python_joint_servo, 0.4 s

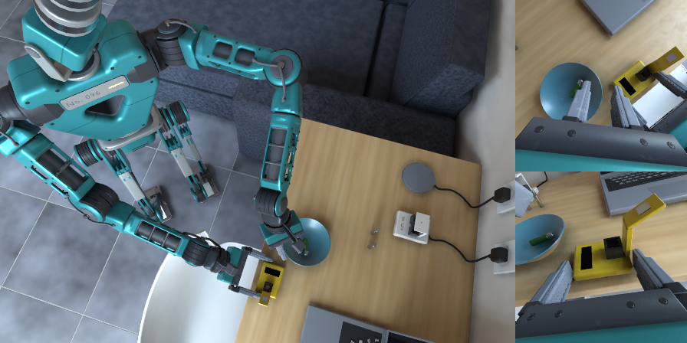R joints 45 -14 -43 41 -145 22 -15, 634 163 20, 64 62 -45, 69 -72 0, 94. L joints 104 39 -124 85 -103 49 49, 614 257 115, 49 5 -87, -7 -99 -9, 34. Torso joints 140. Camera 685 121 1047, -31 17 -93, 47 88 0
right.servo_j([0.793, -0.242, -0.755, 0.711, -2.528, 0.380, -0.270])
right.gripper.move(0.094)
left.servo_j([1.817, 0.688, -2.158, 1.482, -1.800, 0.851, 0.854])
left.gripper.move(0.034)
torso.move(0.140)

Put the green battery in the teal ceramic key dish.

right.servo_j([0.706, -0.161, -0.728, 0.956, -2.637, 0.506, -0.181])
left.servo_j([1.804, 0.601, -2.148, 1.555, -2.035, 0.963, 1.281])
torso.move(0.139)
